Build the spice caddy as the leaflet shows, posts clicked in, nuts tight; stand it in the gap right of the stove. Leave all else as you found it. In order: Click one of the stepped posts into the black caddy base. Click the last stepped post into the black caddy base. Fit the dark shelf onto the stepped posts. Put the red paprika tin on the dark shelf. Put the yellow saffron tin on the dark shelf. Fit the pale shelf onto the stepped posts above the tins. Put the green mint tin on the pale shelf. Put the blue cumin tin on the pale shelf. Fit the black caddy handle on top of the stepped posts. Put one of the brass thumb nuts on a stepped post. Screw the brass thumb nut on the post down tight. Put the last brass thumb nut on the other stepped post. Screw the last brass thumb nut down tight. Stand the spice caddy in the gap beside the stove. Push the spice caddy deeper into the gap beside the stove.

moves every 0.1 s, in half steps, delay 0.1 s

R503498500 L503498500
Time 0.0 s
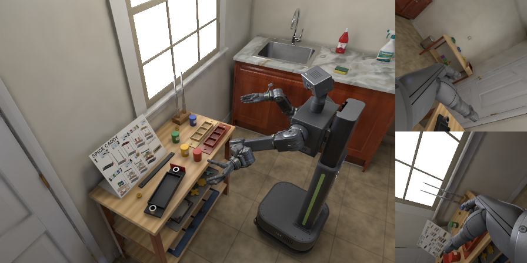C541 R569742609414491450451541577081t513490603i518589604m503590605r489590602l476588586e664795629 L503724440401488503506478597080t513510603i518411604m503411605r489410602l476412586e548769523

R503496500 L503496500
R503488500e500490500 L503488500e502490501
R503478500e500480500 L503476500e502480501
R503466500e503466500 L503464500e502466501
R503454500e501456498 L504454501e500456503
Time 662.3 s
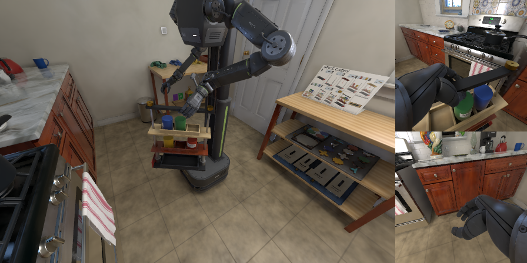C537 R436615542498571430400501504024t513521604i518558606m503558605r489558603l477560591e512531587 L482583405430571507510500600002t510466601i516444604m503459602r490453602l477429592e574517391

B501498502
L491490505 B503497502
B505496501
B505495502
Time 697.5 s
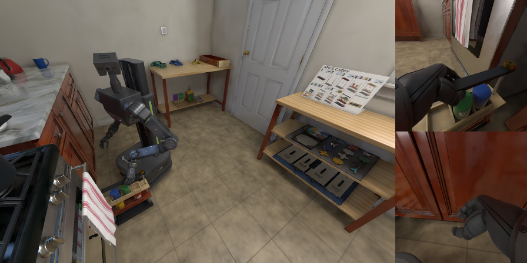C537 R278744511525571434407500464024t513521604i518558606m503558605r489558603l477560591e328661582 L373724401439571464449500586000t510464600i516444604m503459602r490453602l476431592e456667446

L496494487497508504500
L486500472497516504500
L465500459498518502500
L447496455
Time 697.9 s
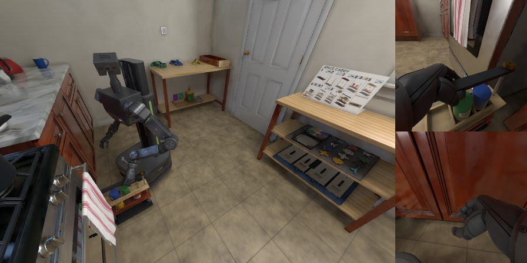C537 R278744511525571434407500464024t513521604i518558606m503558605r489558603l477560591e328661582 L371725398437571467453500588000t510464600i516444604m503460602r490453602l476431592e455667443

L435492455
L431488457497502504500e441536476
L427488458
L427486458
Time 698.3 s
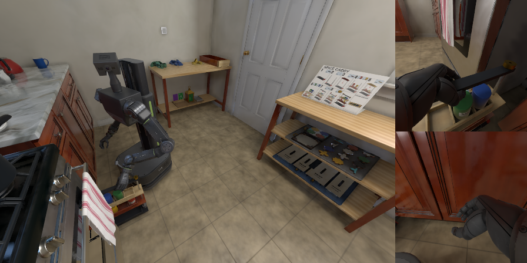C537 R278744511525571434407500464024t513521604i518558606m503558605r489558603l477560591e328661582 L362726391437571470457500590000t510464600i516444604m503460602r490453602l476431592e449672440

L427486458
L427486458
L427486458e427526474
L427486458e425522472
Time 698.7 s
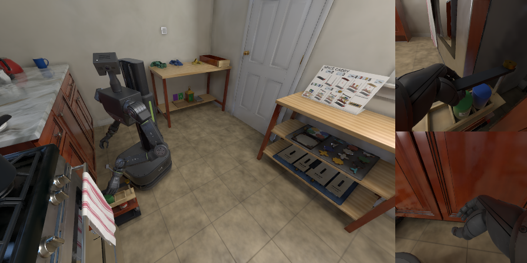C537 R278744511525571434407500464024t513521604i518558606m503558605r489558603l477560591e328661582 L349726384436571470457500590000t510464600i516444604m503460602r490453602l476431592e438678437

L427486458e423518472
L427486458e423516474
L427486458e421512475
L431488461e423508476
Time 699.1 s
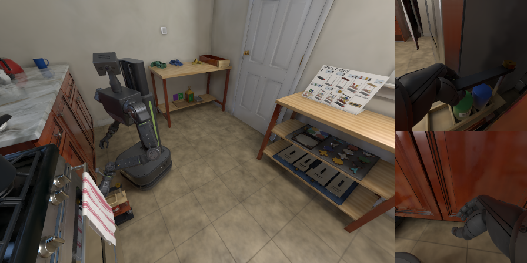C537 R278744511525571434407500464024t513521604i518558606m503558605r489558603l477560591e328661582 L336726376436571470457499590000t511464600i516444604m503460602r490453602l476431592e425682432

L442492466
L457500476
L476508487
L489514494498500502500
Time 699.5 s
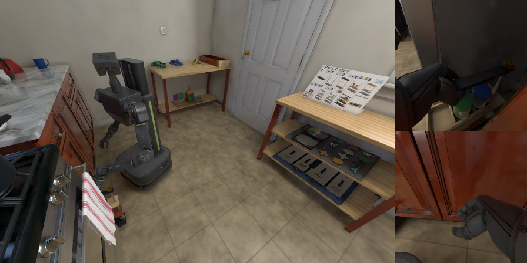C537 R278744511525571434407500464024t513521604i518558606m503558605r489558603l477560591e328661582 L326727370436571470457500590000t510464600i516445604m503460602r490453602l476431592e413683429

L490514497500500498500
L485508494501500496500
L479502489501500496500
L479500487503500496500
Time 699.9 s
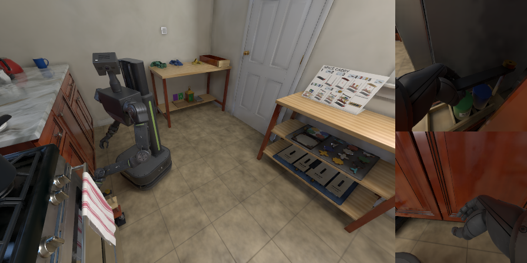C537 R278744511525571434407500464024t513521604i518558606m503558605r489558603l477560591e328661582 L323731368437572470457499590000t511464600i516445604m503460602r490453602l476431592e409683429

L487498492
L494494497500500500500
L500492502498500502500
hold
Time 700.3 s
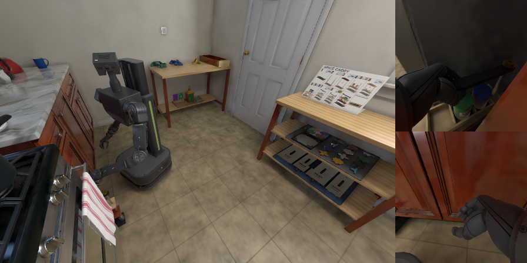C537 R278744511525571434407500464024t513521604i518558606m503558605r489558603l477560591e328661582 L320733366440575472457499590000t511464600i516445604m503460602r490453602l476431592e404683428

L504490501
Ll501501500
L502498500500500502500t504481490i501513496m501504498l500501500
Lt499500500i500501500m500501500l500499500
Lt500501500i500499500m500499500r500499500
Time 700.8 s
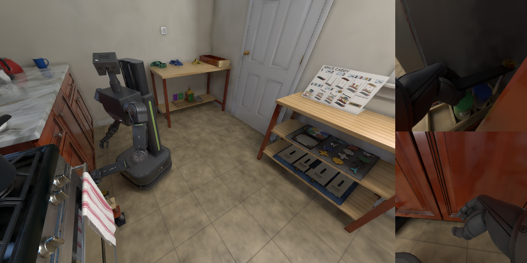C537 R278744511525571434407500464024t513521604i518558606m503558605r489558603l477560591e328661582 L319733366440575472457499590000t511464601i516444604m503459602r490453602l477431592e403683428

Lt500501500i500499500m500499500r500498500l500499500
Lt500500499i500499500m500498499r500497500l500497500
L502500500t500501499i500498500m500497500r500496500l500498500
Lt501510501i500490500m499485501r500487500l500494499
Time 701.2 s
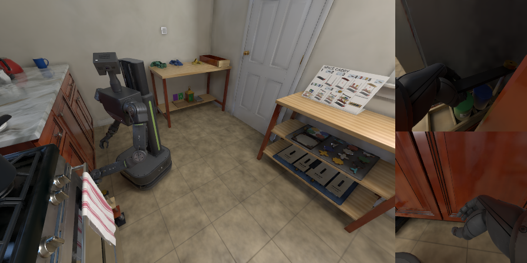C537 R278744511525571434407500464024t513521604i518558606m503558605r489558603l477560591e328661582 L319733366440575472457499590007t510469602i516442604m503458602r490450602l476428592e403683428

Lt502519502i501485501m499479503r500483500l500490496
Lt503525502i501484501m500482502l500488495
Lt502516501i501491500m501485501r500489500
Lt500506501i501498500l500495498
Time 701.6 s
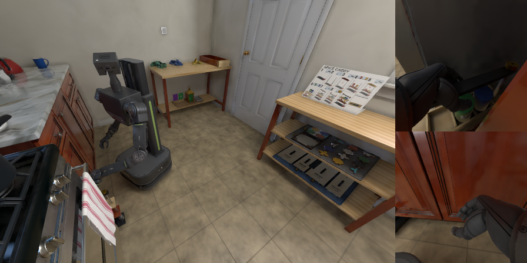C537 R278744511525571434407500464024t513521604i518558606m503558605r489558603l477560591e328661582 L319733366439574472457499590047t513491604i517426606m503437605r489434602l477419589e403683428

Lt500499500i501502500l500499499
Li500503500m500498500l500501500
Lt500499500i500504500l500502501
Ll500502501
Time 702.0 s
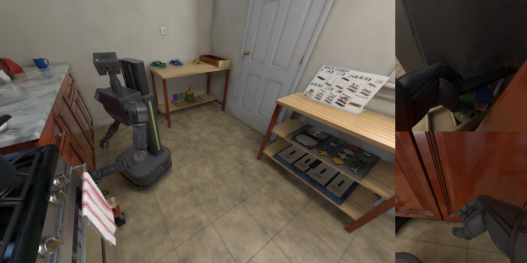C537 R278744511525571434407500464024t513521604i518558606m503558605r489558603l477560591e328661582 L319733366439574472457499590051t513492604i517427605m503430605r489429602l477417588e403683428

Ll500502501
Ll500504502
Ll500504502
Ll500505502
Ll500505502
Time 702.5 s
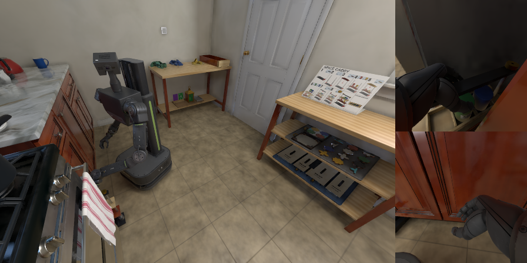C537 R278744511525571434407500464024t513521604i518558606m503558605r489558603l477560591e328661582 L319733366439574472457499590050t513492604i517429605m503430605r489429602l476421590e403683428

L502500498
L503500496l500501500
hold
hold
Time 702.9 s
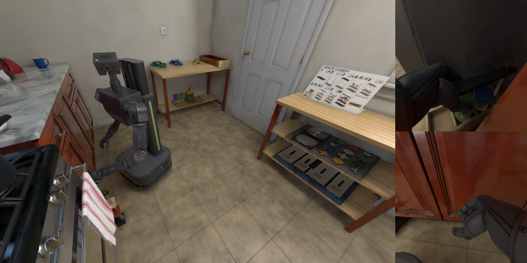C537 R278744511525571434407500464024t513521604i518558606m503558605r489558603l477560591e328661582 L320733366439574472457499590050t513492604i517429605m503430605r489429602l476426592e404683428

Ll500499499
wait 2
L509488505t500495500i500505500m500505500r500505500l499500499
L519474511l499500499
L528462518t500495500i500505500m500505500r500505500l499500499e545496496
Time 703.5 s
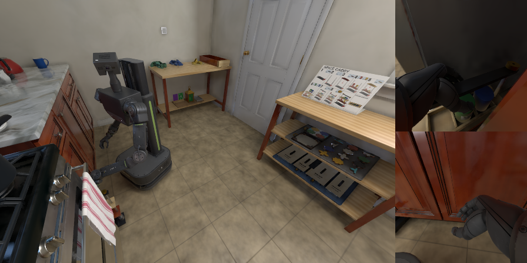C537 R278744511525571434407500464024t513521604i518558606m503558605r489558603l477560591e328661582 L320733366439574472457499590048t513491604i517430605m503431605r489430602l478430593e404683428

L534454521498502500500t500496500i500505500m500505500r500505500l500498498
L541446524498508498500t500496500i500505500m500505500r500505500l500497498
L547444526496514497500t500496500i500505500m500505500r500505500l499496498
L553442529499520496500t500496500i500505500m500505500r500505500l499493498
